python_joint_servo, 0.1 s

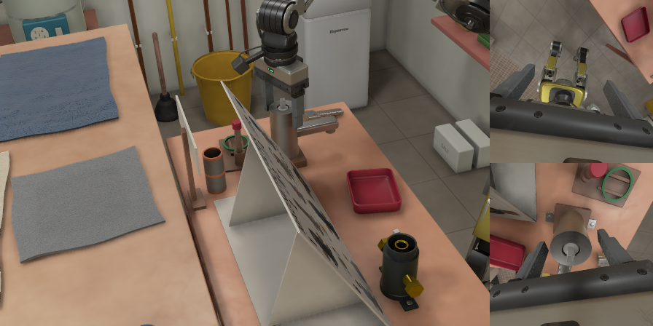R joints -26 119 14 94 115 -74 20, 411 -444 117, 0 0 -100, -16 -99 0, 80. L joints 149 17 -97 94 -34 98 -103, 278 17 364, 0 0 -100, 0 -100 0, 110. Torso joints 377. Base. Camera 1273 350 855, -55 -59 -59, -69 72 -8
right.servo_j([-0.460, 2.071, 0.251, 1.648, 2.011, -1.299, 0.352])
right.gripper.move(0.080)
left.servo_j([2.592, 0.297, -1.690, 1.632, -0.588, 1.706, -1.798])
left.gripper.move(0.110)
torso.move(0.377)
base.move(0.000, 0.000, 0.000)

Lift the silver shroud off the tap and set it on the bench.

right.gripper.move(0.040)
